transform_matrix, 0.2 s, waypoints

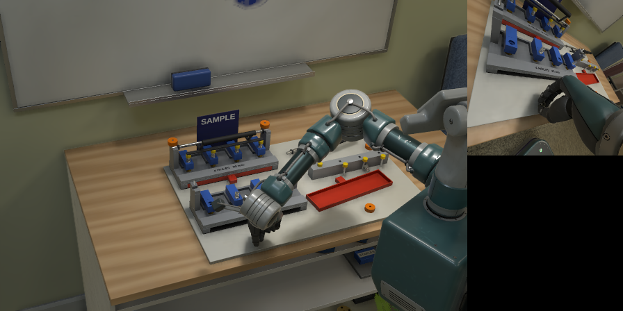R 475 45 34, 0 -1 -100, 56 -83 1, 4, tips 15 36 124, 24 55 126, 6 55 125, -10 41 61, -22 40 55. Camera -320 953 1197, 56 -57 -60, -69 -72 4
matrix: 0.828 0.561 0.003 0.475 0.561 -0.828 -0.006 0.045 -0.001 0.007 -1.000 0.034; gripper: 0.004; thumb: 0.015 0.036 0.124; index: 0.024 0.055 0.126; middle: 0.006 0.055 0.125; ring: -0.010 0.041 0.061; little: -0.022 0.040 0.055

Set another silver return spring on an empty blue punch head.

matrix: 0.818 0.575 -0.015 0.487 0.575 -0.818 0.003 0.046 -0.011 -0.012 -1.000 0.050; gripper: 0.000; thumb: 0.016 0.041 0.123; index: 0.023 0.052 0.125; middle: 0.007 0.055 0.125
